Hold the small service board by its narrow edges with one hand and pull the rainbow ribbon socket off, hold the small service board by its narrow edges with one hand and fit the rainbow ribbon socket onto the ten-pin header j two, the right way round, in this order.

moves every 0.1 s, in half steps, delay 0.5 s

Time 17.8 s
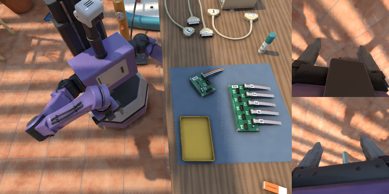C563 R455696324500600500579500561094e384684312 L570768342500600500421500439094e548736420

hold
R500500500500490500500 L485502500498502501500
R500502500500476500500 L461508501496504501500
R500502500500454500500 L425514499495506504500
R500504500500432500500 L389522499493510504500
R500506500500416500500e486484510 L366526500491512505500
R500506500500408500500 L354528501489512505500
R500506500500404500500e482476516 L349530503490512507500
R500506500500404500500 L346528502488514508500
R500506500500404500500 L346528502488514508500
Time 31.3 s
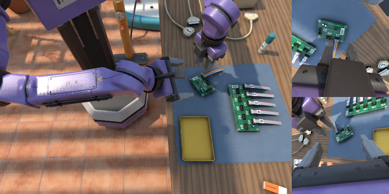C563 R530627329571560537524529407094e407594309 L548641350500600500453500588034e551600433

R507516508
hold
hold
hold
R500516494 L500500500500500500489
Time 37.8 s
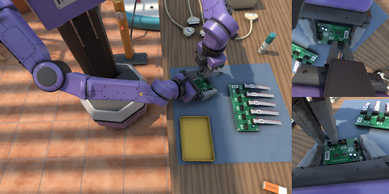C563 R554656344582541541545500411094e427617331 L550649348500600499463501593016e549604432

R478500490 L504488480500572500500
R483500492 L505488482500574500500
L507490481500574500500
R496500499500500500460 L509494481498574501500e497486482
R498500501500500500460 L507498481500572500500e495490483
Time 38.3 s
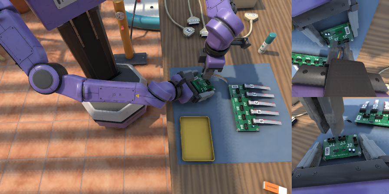C563 R551656343582541541545500411094e424618329 L551646344500600500510500600016e550599429

R500500500500500500490 L508498479498572501500
R500500500500500500490 L507506481499566498500
R500500500500500500490 L506514484500556500500
L505530488500544500500
L503542491500532500500
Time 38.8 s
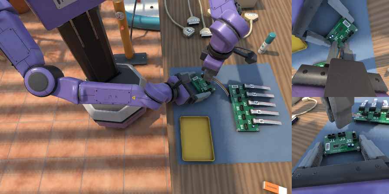C563 R548656341582541541545500411089e421618327 L552644340499600500558501581016e550594425

L503544495500520500500
L501538498
hold
L500512500
hold
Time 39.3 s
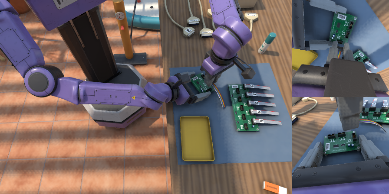C563 R548657341582541541545500411089e421618327 L554647337499600500586501551016e549592421

hold
hold
hold
L500502500498500501500
hold
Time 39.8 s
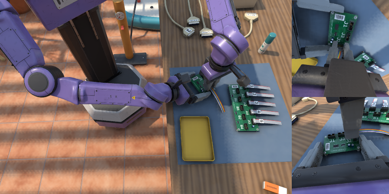C563 R548657341582541541545500411089e421618327 L554653337499600500589501545016e548595420

L500504500
L500506500
L498508501
L498510499
L500512500
L500516500
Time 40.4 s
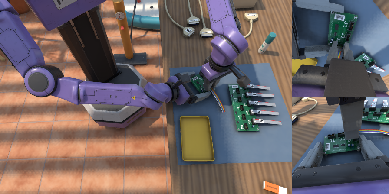C563 R548657341582541541545500411089e421618327 L554653337499600499589501545016e548595421

L500520500
L500524500
L500526500
L500526500
hold
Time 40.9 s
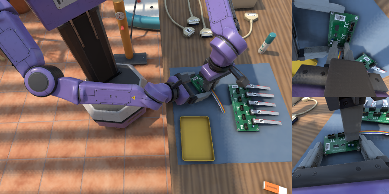C563 R548657341582541541545500411089e421618327 L554654337499600499589501545016e548596421

hold
L500512500
L500504500
R500502500 L500500500
L500496500
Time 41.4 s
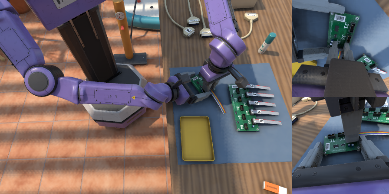C563 R548657341582541541545500410089e421618327 L554655336499600499589501545016e548596420

L500494500
hold
hold
hold
L500498500
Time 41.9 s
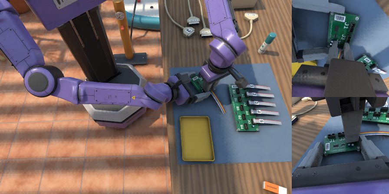C563 R548657341582541541544500410089e421618327 L554655336499600499589501545016e548596420

R500502500 L500500500500502500510
L500500500500500500505
hold
L500502500500500500500
R500500500500500500510
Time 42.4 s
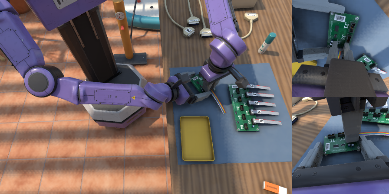C563 R548656341582540541545499411089e421618327 L554655337499600499589501545016e548596421

hold
L500500500
L498494501
R498500499 L498486501
R491498497 L500472500
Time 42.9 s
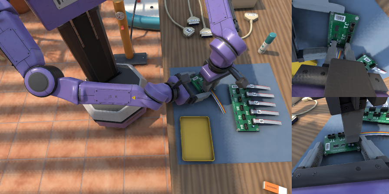C563 R548657341582541541545500411090e421618327 L554655336499600499589501545021e548596420

R481496491 L500458500
R466490485 L500440500
R454480480 L498426501500500500540
R446460474 L500418500500500500540
R444442473 L501416502500500500540e507464496
R449430476 L501422502500500500533
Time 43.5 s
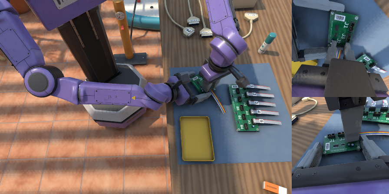C563 R548657341582541541545500411094e421618327 L554653336499600499589501545021e548595421

R459426481 L501432502
R471438488 L500448500
R481452493 L500464500
L500480500
R496486499 L500490500
